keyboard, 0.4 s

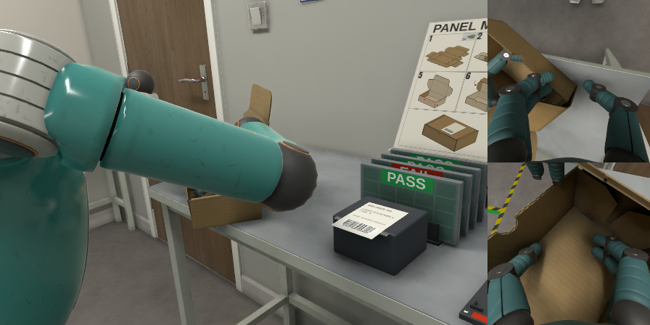R -119 368 927, -48 72 50, 62 -12 77, 76, tips 0 -50 145, 12 43 147, -12 43 147. L -215 319 977, 25 94 -24, -65 35 68, 46, tips 0 31 146, 12 -30 146, -12 -35 148. Base. Camera 1192, -3 31 95, 100 9 0

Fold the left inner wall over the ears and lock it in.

R> d4 r2 w2 i1 z6 thumb 0 7 1 L> x2 middle 0 5 -1
